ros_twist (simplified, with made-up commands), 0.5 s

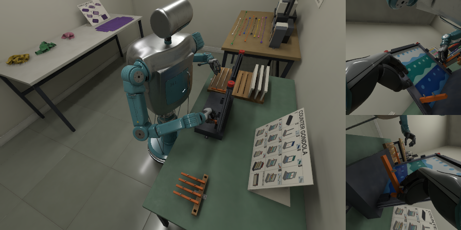R 416 16 867, 41 45 -79, -34 88 33, 5, tips 15 37 123, 24 58 125, 6 57 125. L 194 369 931, 75 -43 -50, -43 25 -87, 19, tips 15 -30 124, 23 -63 125, 6 -64 125. Base. Camera 699 -564 1600, -50 45 -74, 71 70 -5

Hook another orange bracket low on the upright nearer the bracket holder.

right_twist: {linear: {x: 0.016, y: 0.007, z: -0.016}, angular: {x: -0.04, y: 0.04, z: 0.07}}
right_gripper: {position: 0.000}
right_thumb: {thumb_x: 0.000, thumb_y: 0.000, thumb_z: 0.000}
right_index: {index_x: 0.000, index_y: 0.000, index_z: 0.000}
right_middle: {middle_x: 0.000, middle_y: 0.000, middle_z: 0.000}
left_twist: {linear: {x: 0.000, y: 0.000, z: 0.000}, angular: {x: 0.00, y: 0.00, z: 0.00}}
left_gripper: {position: 0.019}
left_thumb: {thumb_x: 0.000, thumb_y: 0.000, thumb_z: 0.000}
left_index: {index_x: 0.000, index_y: 0.000, index_z: 0.000}
left_middle: {middle_x: 0.000, middle_y: 0.000, middle_z: 0.000}
cmd_vel: {linear: {x: 0.000, y: 0.000}, angular: {z: 0.000}}
